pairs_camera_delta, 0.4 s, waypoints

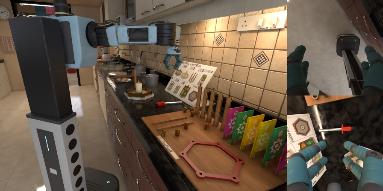R 186 -182 1013, -1 94 34, -98 6 -19, 33, tips 19 -25 131, 19 25 131, -19 25 131, -19 -24 131. L -529 -354 1195, 0 95 32, 94 11 -32, 112, tips 19 66 131, 19 -66 131, -19 -66 131, -19 66 131. Base. Camera 415, 1 -95 -32

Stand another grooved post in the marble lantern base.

R: position x=+123 y=+77 z=-121 rotation rx=-1.3 ry=+16.6 rz=+5.5 grip=-1 thumb thumb_x=+0 thumb_y=+0 thumb_z=+0 index index_x=+0 index_y=+0 index_z=+0 middle middle_x=+0 middle_y=+0 middle_z=+0 ring ring_x=+0 ring_y=+0 ring_z=+0 | L: position x=+0 y=+0 z=+0 rotation rx=+0.1 ry=+0.0 rz=+0.0 | base forward=+0 left=+0 turn_left=+0.0
